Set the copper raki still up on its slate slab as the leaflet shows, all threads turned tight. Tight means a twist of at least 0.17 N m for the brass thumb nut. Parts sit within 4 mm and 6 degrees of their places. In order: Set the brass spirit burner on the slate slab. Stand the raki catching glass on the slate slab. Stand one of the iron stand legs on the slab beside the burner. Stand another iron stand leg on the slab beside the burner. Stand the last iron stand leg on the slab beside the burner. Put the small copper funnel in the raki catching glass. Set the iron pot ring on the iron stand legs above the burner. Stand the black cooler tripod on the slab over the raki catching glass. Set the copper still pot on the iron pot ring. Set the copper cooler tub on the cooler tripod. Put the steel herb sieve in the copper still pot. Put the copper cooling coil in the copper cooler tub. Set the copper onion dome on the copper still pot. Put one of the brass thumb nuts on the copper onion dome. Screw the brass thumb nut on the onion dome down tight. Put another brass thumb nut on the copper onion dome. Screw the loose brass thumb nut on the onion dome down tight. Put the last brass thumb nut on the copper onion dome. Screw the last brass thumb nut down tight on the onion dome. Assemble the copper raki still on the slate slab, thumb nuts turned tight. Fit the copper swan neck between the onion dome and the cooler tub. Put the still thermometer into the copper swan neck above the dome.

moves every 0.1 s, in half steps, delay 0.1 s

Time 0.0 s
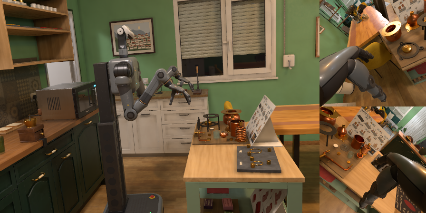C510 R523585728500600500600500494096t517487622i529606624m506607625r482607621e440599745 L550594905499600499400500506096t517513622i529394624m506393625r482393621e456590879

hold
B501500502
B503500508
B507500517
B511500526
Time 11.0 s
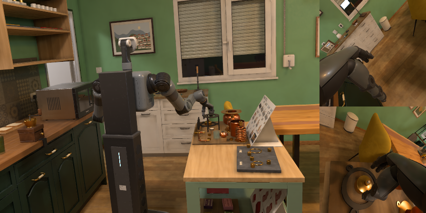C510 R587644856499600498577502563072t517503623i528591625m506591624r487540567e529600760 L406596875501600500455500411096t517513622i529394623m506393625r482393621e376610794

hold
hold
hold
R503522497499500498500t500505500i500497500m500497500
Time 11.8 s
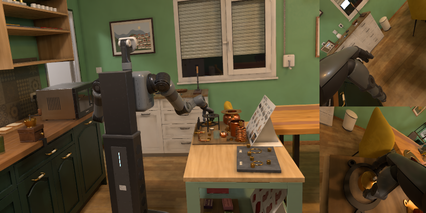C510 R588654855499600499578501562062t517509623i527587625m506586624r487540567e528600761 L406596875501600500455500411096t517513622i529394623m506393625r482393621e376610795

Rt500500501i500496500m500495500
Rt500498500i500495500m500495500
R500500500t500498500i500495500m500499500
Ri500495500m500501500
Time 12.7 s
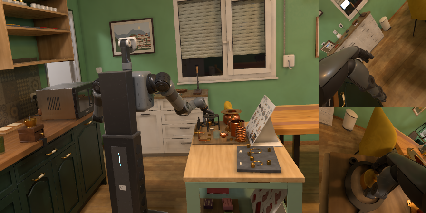C510 R588657855500600499578501562051t516512624i526579625m506579625r487540566e527600761 L406596875501600500455500411096t517513622i529394623m506393625r482393621e376610795

Rt505545486i498475494m500477493r500500497
Rr500500497
Rt506544486
Rr500500497
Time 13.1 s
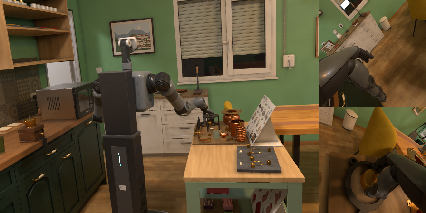C510 R588657855500600499578501562050t515513624i526579625m506579624r487540562e527600761 L406596875501600500455500411096t517513622i529394623m506393625r482393621e376610795

hold
R500496500
R500472500500502500500t507544486r500501497
R500444500502504499500
R500416500502508499500
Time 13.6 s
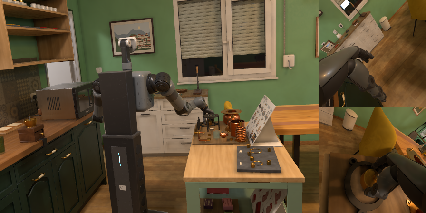C510 R588655855499600499578501562050t516513624i526579625m506579624r487541559e528600761 L406596875501600500455500411096t517513622i529394623m506393625r482393621e376610795

R499398496500512500500
R500390489498514501500r500502499
R502396476498516501500
R502414448500518500500
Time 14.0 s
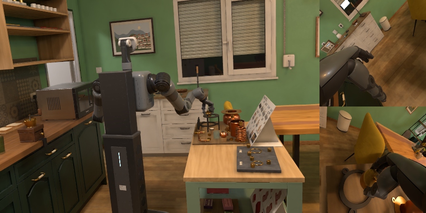C510 R588635854500600499583501556050t517513624i526579625m506579624r487542557e528599761 L406596875501600500455500411096t517513622i529394623m506393625r482393621e376610795

R503436420500520500500
R506458400498520501500e502534446
R505472392498518501500
R504484390498518501500
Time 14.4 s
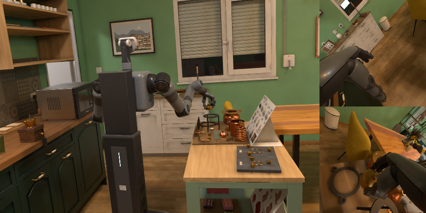C510 R588620840500600500590500544050t517513624i526579625m506579624r486543556e528604754 L406596875501600499455500411096t517513622i529394623m506393625r482393621e376610795

R504494390498516501500
R504500390498516501500
R504502390498516501500
R504504390498514501500
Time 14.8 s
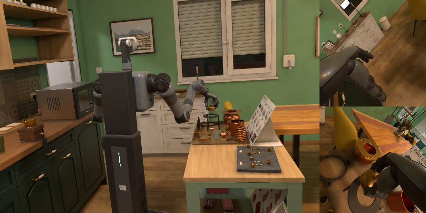C510 R589618816500600500595500533050t517513624i526579625m506579624r486543556e526612740 L406596875501600499455500411096t517513622i529394623m506393625r482393621e376610795

R506506389498514501500
R508508388498514501500
R509508390498514501500e479514431
R511506391498514501500
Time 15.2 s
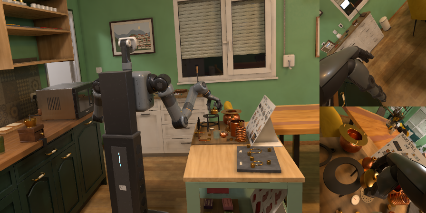C510 R591619793499600500597501523050t517513624i526579625m506579624r486543556e520617726 L406596875501600500455500411096t517513622i529394623m506393625r482393621e376610795

R516504392500514500500
R518506393500514500500
R521506394498516501500
R524506396498514501500
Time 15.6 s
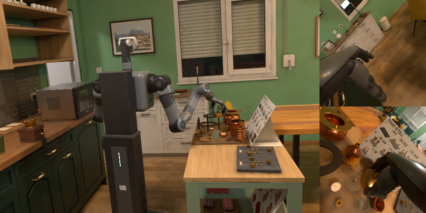C510 R594620770499600500599501512050t517513624i526579625m506579624r486543556e515619713 L406596875501600500455500411096t517513622i529394623m506393625r482393621e376610794

R528506396500514500500
R531504397500514500500e489496453
R533504398497514499500
R538504399497514499500
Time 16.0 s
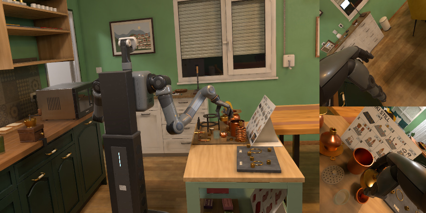C510 R599622750499600500600501503050t517513624i526579625m506579624r486543556e511619703 L406596875501600500455500411096t517513622i529394623m506393625r482393621e376610794

R540506400500516500500
R542506399500516500500
R543504401499514498500
R543504401499514498500
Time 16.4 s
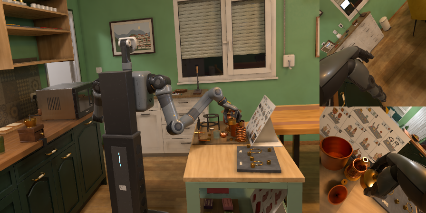C510 R608623725499600500600501490050t517513624i526579625m506579624r486543556e511617697 L406596875501600500455500411096t517513622i529394623m506393625r482393621e376610795

R543506401500514500500
R543508401500514500500
R543512403499514498500
R543518403497516499500
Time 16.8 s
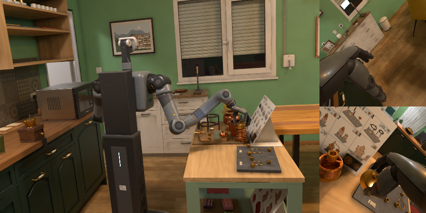C510 R617625704499600501598501480050t517513624i526579625m506579624r486543556e515615691 L406596875501600500455500411096t517513622i529394623m506393625r482393621e376610795

R541522404498516501500
R540534411500518500500
R537550420499518498500
R524574449499516498500e502500499
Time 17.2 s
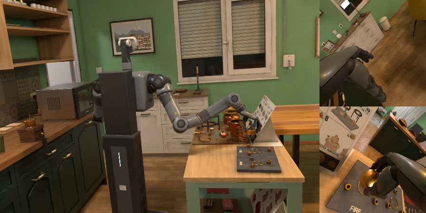C510 R626630683498600501595502468050t517513624i526579625m506579624r486543556e519611687 L406596875501600500455500411096t517513622i529394623m506393625r482393621e376610795

R510590479499514498500e491508510
R501584497497512499500
R499562504
R497534503
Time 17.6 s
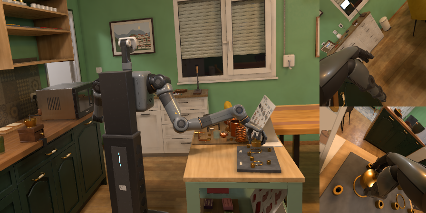C510 R629647676499600500591501458050t517513624i526579625m506579624r486543556e519612689 L406596875501600500455500411096t517513622i529394623m506393625r482393621e376610795

hold
hold
hold
R501498502
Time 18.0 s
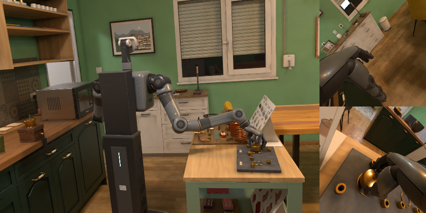C510 R629651676499600500591501458050t517513624i526579625m506579624r486543556e518613690 L406596875501600500455500411096t517513622i529394623m506393625r482393621e376610795

hold
hold
hold
R495506498502502499500
R492514495503502497500
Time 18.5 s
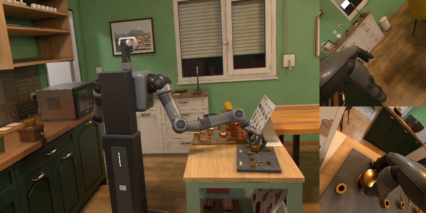C510 R629651676499600500591501458050t517513624i526579625m506579624r486543556e518613690 L406596875501600500455500411096t517513622i529394623m506393625r482393621e376610795

R494518496
R497516499
R500510500
hold
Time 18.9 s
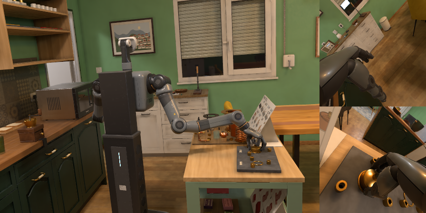C510 R628654676501600501590500457050t517513624i526579625m506579624r486543556e516614690 L406596875501600500455500411096t517513622i529394623m506393625r482393621e376610795

hold
hold
R502500499
hold
hold
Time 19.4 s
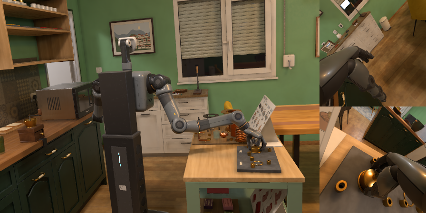C510 R628654676500600501590500457050t517513624i526579625m506579624r486543556e517613690 L406596875501600500455500411096t517513622i529394623m506393625r482393621e376610794

hold
R500502500t505540489i498478495m500480494
Rt502519497i499490499m500491498
R498506501t500499500i500501500m500500501
Rt500499500m500501500
Rt500499500i500502500m500501500
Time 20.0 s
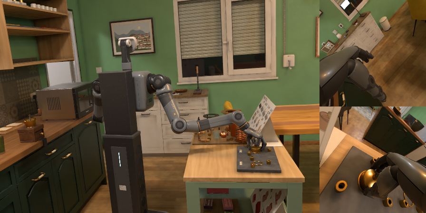C510 R628654676501600501590500457052t517511624i527580625m506579625r486543556e516613690 L406596875501600500455500411096t517513622i529394623m506393625r482393621e376610795

Rt500499500i500502500m500502500
Rt500497500i500503500m500504500
Rt500491500i501509500m500510500r500498504
Ri501509500m500515500r500499505
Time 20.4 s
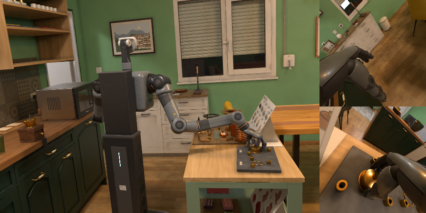C510 R628655676501600501590500457058t517508624i527583625m506582624r486543556e516614690 L406596875501600500455500411096t517513622i529394623m506393625r482393621e376610795

Rt500495500i501506500m500510500r500499505
Rt501500500i500501500m500502500r500499506
Rt500502500m500497500
Rr500499504
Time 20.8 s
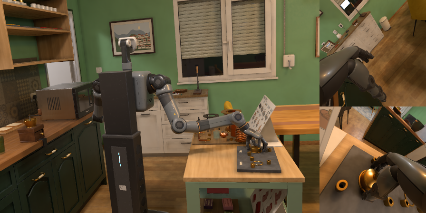C510 R628655676501600501590500457073t517502624i528590625m506593625r487541563e516614690 L406596875501600500455500411096t517513622i529394623m506393625r482393621e376610795

Rm500498500
R500498500r500500502
R500480500
R500454500
R500428500
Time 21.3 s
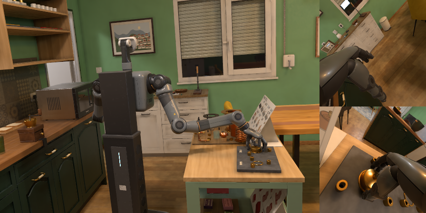C510 R628655676500600501590500457071t517503624i528590625m506590625r487541566e516614690 L406596875501600500455500411096t517513622i529394623m506393625r482393621e376610795

R500410500498500501500
R501398502498498501500
R503394503499496503500
R508398516497496503500
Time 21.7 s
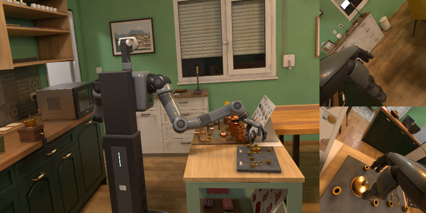C510 R628635676501600500591499458070t517503624i528590625m506590625r487541567e519611688 L406596875501600500455500411096t517513622i529394623m506393625r482393621e376610795

R518402536496496501500
R528416560496496501500
R536432574497496503500
R541444583
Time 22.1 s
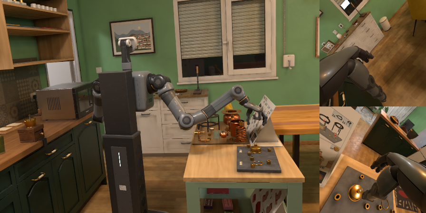C510 R632615683499600498592500460070t517503624i528590625m506590625r487541567e529607688 L406596875501600500455500411096t517513622i529394623m506393625r482393621e376610795

R542454587498498501500e560468529
R536466576498496501500
R528476560
R521484546500498500500
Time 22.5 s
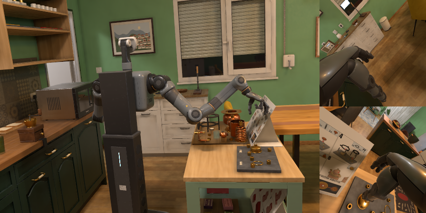C510 R641605700498600496593500462070t517503624i528590625m506590625r487541567e542600694 L406596875501600500455500411096t517513622i529394623m506393625r482393621e376610794

R516488537
R517484547498498501500
R524478570
R523470592498496501500
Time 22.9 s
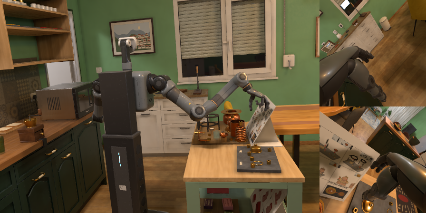C510 R645601710497600495593501463070t517503624i528590625m506590625r487541567e548597699 L406596875501600500455500411096t517513622i529394623m506393625r482393621e376610794

R516468603496496501500
R506466604496496501500
R495464602498496501500
R481464599497496499500
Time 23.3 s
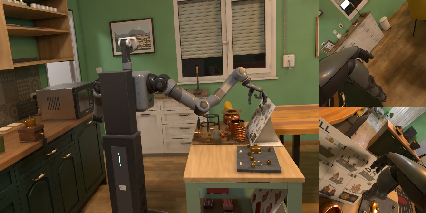C510 R648595731496600492594501466070t517503624i528590625m506590625r487541567e556591710 L406596875501600500455500411096t517513622i529394623m506393625r482393621e376610794

R469466596498496501500
R460468594498496501500e509488542
R454470585498496501500
R461478561
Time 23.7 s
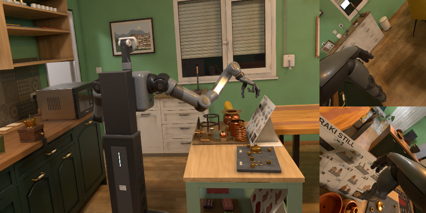C510 R643587752497599490595500468070t517503624i528590625m506590625r487541567e558587720 L406596875501600500455500411096t517513622i529394623m506393625r482393621e376610794

R474486539499498503500
R476490532499498503500
R469492537
R458502554498496501500
